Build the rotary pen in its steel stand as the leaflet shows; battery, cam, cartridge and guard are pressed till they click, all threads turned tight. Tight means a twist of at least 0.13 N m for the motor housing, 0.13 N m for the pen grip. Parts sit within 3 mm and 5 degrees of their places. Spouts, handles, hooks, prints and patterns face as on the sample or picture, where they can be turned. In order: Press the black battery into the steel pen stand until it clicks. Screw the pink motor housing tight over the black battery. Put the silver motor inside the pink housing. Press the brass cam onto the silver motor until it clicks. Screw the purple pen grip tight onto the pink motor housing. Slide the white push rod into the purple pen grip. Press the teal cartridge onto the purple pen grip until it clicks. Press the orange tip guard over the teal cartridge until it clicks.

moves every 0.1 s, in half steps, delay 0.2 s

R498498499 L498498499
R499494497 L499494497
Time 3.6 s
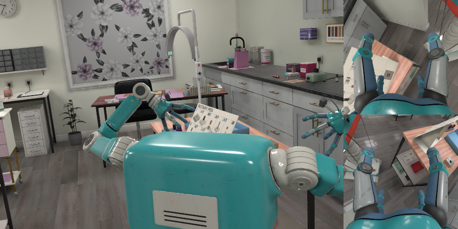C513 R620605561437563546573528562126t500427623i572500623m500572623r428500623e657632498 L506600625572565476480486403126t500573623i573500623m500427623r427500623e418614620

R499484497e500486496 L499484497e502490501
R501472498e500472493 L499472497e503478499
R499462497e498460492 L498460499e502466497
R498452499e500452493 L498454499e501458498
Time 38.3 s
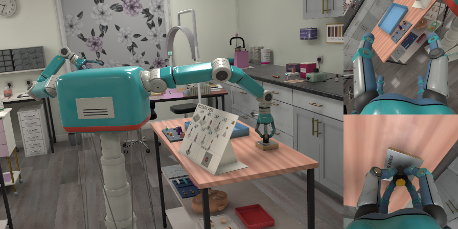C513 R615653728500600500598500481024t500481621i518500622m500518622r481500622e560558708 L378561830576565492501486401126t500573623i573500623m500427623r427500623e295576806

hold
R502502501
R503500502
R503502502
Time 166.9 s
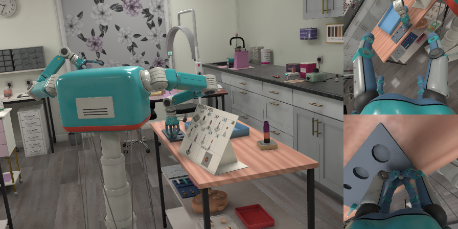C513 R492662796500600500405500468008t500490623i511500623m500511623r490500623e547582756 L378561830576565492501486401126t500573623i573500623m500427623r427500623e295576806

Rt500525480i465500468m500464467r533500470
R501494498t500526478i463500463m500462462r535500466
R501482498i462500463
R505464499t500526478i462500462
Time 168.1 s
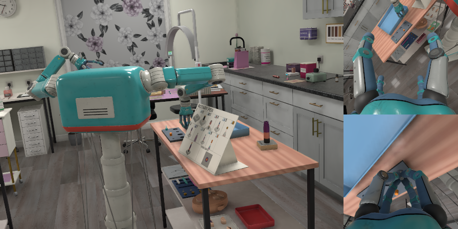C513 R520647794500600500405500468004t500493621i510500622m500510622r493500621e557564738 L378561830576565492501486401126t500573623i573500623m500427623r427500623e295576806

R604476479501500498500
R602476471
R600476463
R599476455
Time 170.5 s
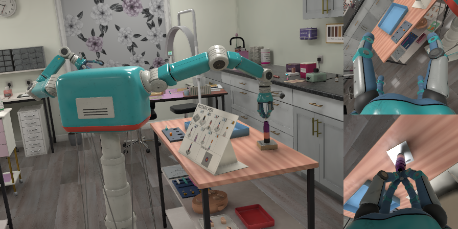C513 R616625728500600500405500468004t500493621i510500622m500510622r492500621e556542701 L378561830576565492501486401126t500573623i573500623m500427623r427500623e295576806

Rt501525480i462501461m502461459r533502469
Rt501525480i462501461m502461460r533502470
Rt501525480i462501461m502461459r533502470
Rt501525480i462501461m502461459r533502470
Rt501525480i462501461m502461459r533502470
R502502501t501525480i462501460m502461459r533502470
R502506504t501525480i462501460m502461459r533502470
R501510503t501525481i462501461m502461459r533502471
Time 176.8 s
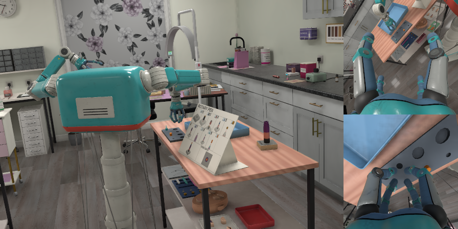C513 R499647832500600499406500466026t500481623i519500624m500520623r481500623e536574772 L378561830576565492501486401126t500573623i573500623m500427623r427500623e295576806

R444514542
R465512526
R485508510
R496500500502498501500
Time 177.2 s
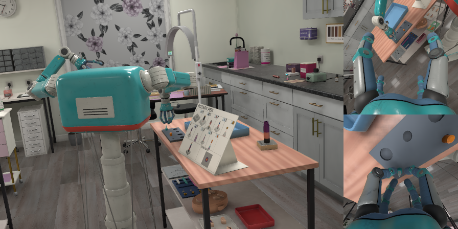C513 R482651844500600499406500466026t500481623i519500624m500520623r481500623e518579785 L378561830576565492501486401126t500573623i573500623m500427623r427500623e295576806

R501498498
hold
hold
R499496497
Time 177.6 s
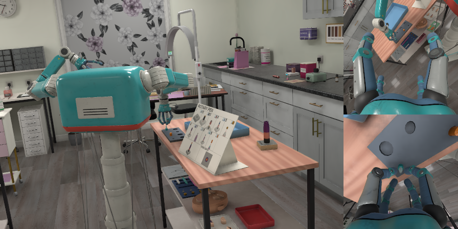C513 R481652845500600500406500465026t500481623i519500624m500520623r481500623e517579785 L378561830576565492501486401126t500573623i573500623m500427623r427500623e295576806

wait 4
R499506497
R499516497
R499530497
R498536499t500505500i495500500m500496500r504500500
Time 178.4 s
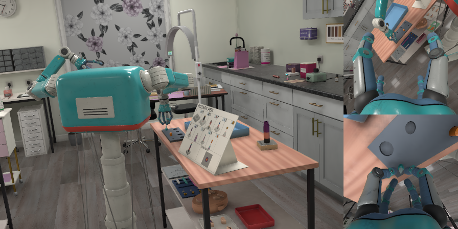C513 R481653845500600500406500465026t500481623i519500624m500520623r481500623e517580785 L378561830576565492501486401126t500573623i573500623m500427623r427500623e295576806

R500532500i494500500m500490500r505500500
R501522498t500506500i494500500m500495500r505500500
R499510497t500506500i494500500m500495500r505500500
Rt500503500i497500499
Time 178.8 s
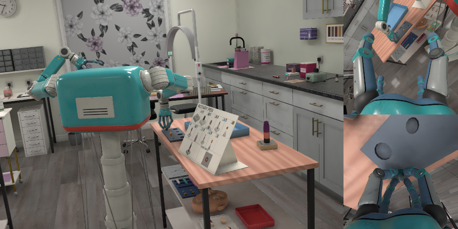C513 R481660845500600500406500465017t500485623i515500624m500515623r484500623e515584785 L378561830576565492501486401126t500573623i573500623m500427623r427500623e295576806

R498498499t500512493i482500489m500481489r517500490
Rt500522484i468500475m500468475r531500476
Rt500523483i468500473m500467473r532500474
Rt500521484i469500475m500469475r530500476
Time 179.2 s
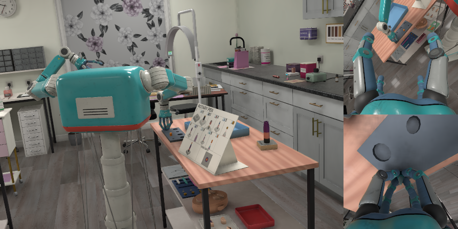C513 R481661845500600500406500465011t500488624i512500623m500512623r487500623e514584785 L378561830576565492501486401126t500573623i573500623m500427623r427500623e295576806

Rt500523482i467500472m500466471r532500473
Rt500524481i466500470m500465469r533500471
R501488498t500526479i463500466m500463465r536500467
R501470498t500527478i462500464m500462463r537500465
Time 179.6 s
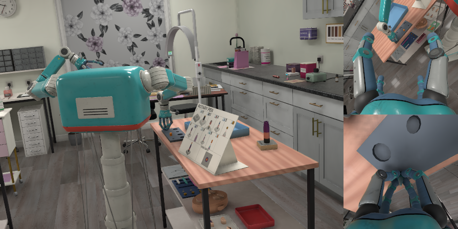C513 R481662845500600500406500465009t500489622i511500622m500511622r489500622e514584785 L378561830576565492501486401126t500573623i573500623m500427623r427500623e295576806

R513450489i462500463m500461462
R532432472
R556436454r537500464
R575454441
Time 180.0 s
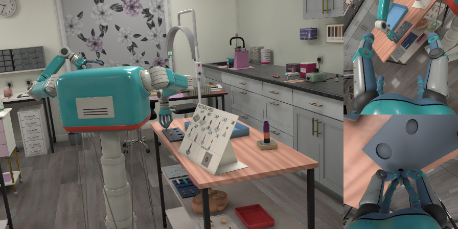C513 R483655844500600500406500465008t500489622i511500622m500511622r489500622e521579783 L378561830576565492501486401126t500573623i573500623m500427623r427500623e295576806

R585474431
R587480428
R589482429
R588480431
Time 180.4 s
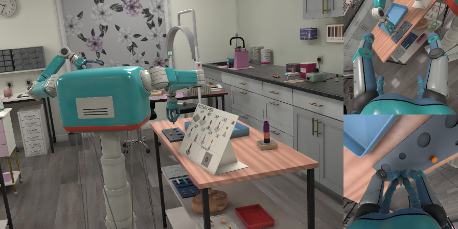C513 R499646831500600501406500465008t500489622i511500622m500511622r489500622e539573770 L378561830576565492501486401126t500573623i573500623m500427623r427500623e295576806

R587480432
R588482431
R588482431
R587480428
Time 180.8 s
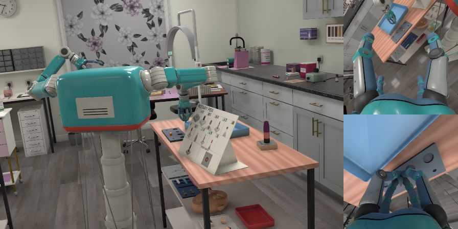C513 R518642817500600501406500465008t500489622i511500622m500511622r489500622e552567752 L378561830576565492501486401126t500573623i573500623m500427623r427500623e295576806

R586480430
R586480430
R586482430
R587482428499500497500
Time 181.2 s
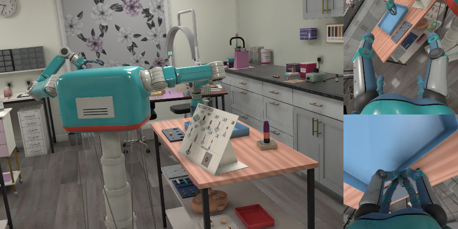C513 R537639801500600500406500465008t500489622i511500622m500511622r489500622e558560734 L378561830576565492501486401126t500573623i573500623m500427623r427500623e295576806

R586480427
R586480427
R586480427
R584480426
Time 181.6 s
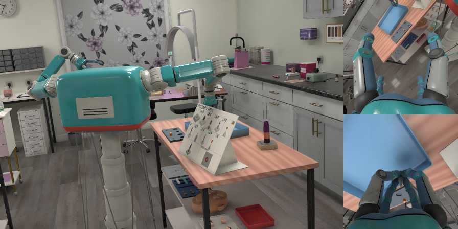C513 R555635786500600500406500465008t500489622i511500622m500511622r489500622e559551717 L378561830576565492501486401126t500573623i573500623m500427623r427500623e295576806

R583480423
R583482423
R583482423
R581482422
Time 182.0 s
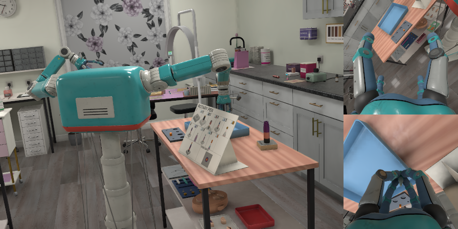C513 R574631770500600500406500465008t500489622i511500622m500511622r489500622e557544706 L378561830576565492501486401126t500573623i573500623m500427623r427500623e295576806

R580480421
R580480421
R581480419
R581482419
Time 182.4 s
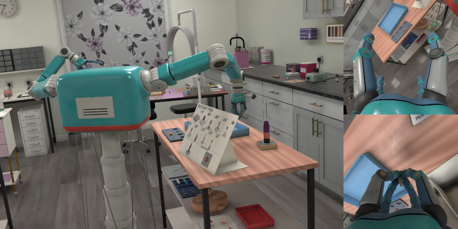C513 R591628753500600500406500465008t500489622i511500622m500511622r489500622e555539700 L378561830576565492501486401126t500573623i573500623m500427623r427500623e295576806

R578484420
R577484422499500497500
R565490434
R546498455
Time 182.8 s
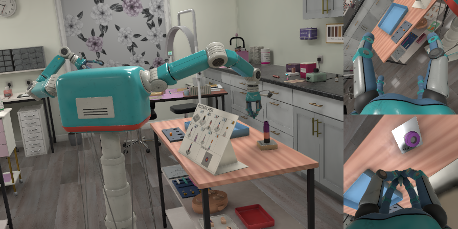C513 R606625738500600500406500465008t500489622i511500622m500511622r489500622e554538699 L378561830576565492501486401126t500573623i573500623m500427623r427500623e295576806

R527504474
Ri463501464m500461461r537501465
hold
hold
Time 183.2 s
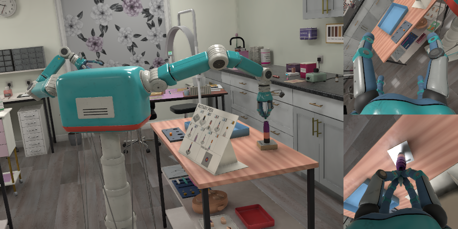C513 R617624728500600500406500465008t500489622i511500622m500511622r489500622e555542701 L378561830576565492501486401126t500573623i573500623m500427623r427500623e295576806

hold
hold
R500502500
R498506499
R499508497
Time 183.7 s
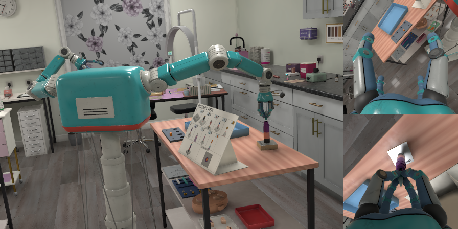C513 R617624728501600500406501465008t500489622i511500622m500511622r489500622e556542701 L378561830576565492501486401126t500573623i573500623m500427623r427500623e295576806

R499510497
R501510498
R501510498
R501510498
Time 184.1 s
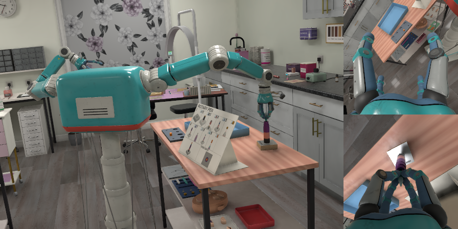C513 R616627728501600500406501465008t500489622i511500622m500511622r489500622e556543701 L378561830576565492501486401126t500573623i573500623m500427623r427500623e295576806

R498510499
R498510499
hold
hold
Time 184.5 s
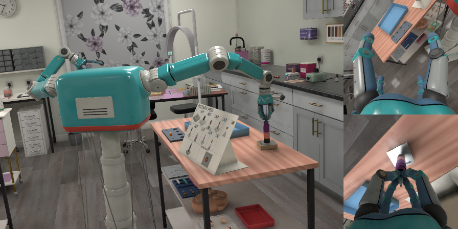C513 R617628728501600500406501465008t500489622i511500622m500511622r489500622e556543701 L378561830576565492501486401126t500573623i573500623m500427623r427500623e295576806

R498514499
R498520499i463501464m500461460r537501465
R498524499i463501464r537501464
R498528499i463501464m500461461r537501465
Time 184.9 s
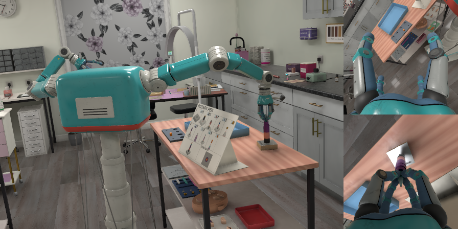C513 R617628728501600500406501466008t500490622i511500622m500511622r489500621e556543701 L377561830576565492501486401126t500573623i573500623m500427623r427500623e295576806

R498532499t500527477i462500462m500462463
R498536499
hold
hold
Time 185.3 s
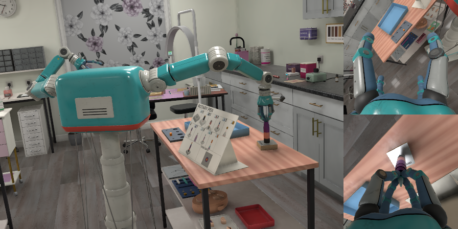C513 R617629728502600501406502466008t500490621i510500622m500511622r489500621e556544702 L377561830576565492501486401126t500573623i573500623m500427623r427500623e295576806

R498528499
hold
R498526499
R498518499
R498510499
R500502500
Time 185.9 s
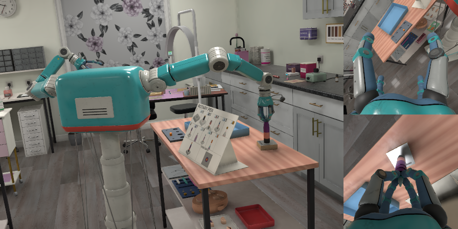C513 R617630728502600500406502466008t500489621i510500621m500511621r489500621e557544702 L377561830576565492501486401126t500573623i573500623m500427623r427500623e295576806

R499494497
R499494497
hold
hold
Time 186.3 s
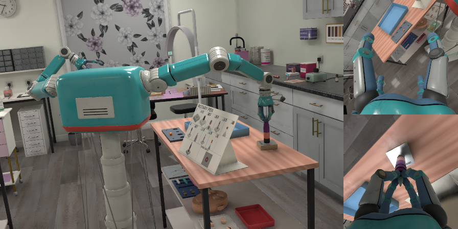C513 R617630728500600500406500465008t500489621i510500622m500511621r489500621e556544702 L378561830576565492501486401126t500573623i573500623m500427623r427500623e295576806

Rt500515491i477500485m500477485r522500485
R501494498500502500500t500501500i499500500m500499500r501500500
Rt500499500i501500500m500501500r499500500
Rt500498499i502500499m500502499r498500499
Rt500497499i503500499m500502499r498500499
Rt500495500i506500500m500505500r496500500
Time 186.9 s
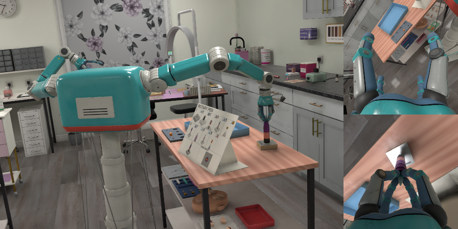C513 R617629727500600500406500466013t500487622i513500623m500513623r486500622e556544702 L378561830576565492501486401126t500573623i573500623m500427623r427500623e295576806

Rt500494501i507500501m500506501r494500501
hold
Rr497500501
R498500499502498501500
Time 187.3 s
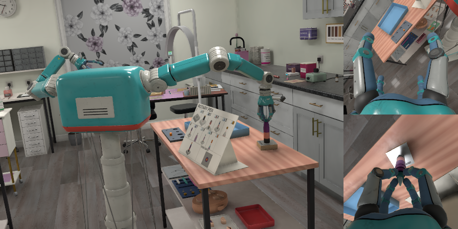C513 R617629727501600500406500466024t500481622i518500623m500518623r481500622e556544702 L378561830576565492501486401126t500573623i573500623m500427623r427500623e295576806

hold
R500496500500502500500
R500482500t500499501
R497464501
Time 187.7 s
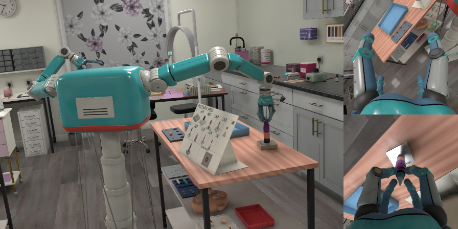C513 R617629727500600501406500465027t500480622i520500623m500520623r479500623e556544702 L378561830576565492501486401126t500573623i573500623m500427623r427500623e295576806

R491438508
R479422520
R456446541
R436484565
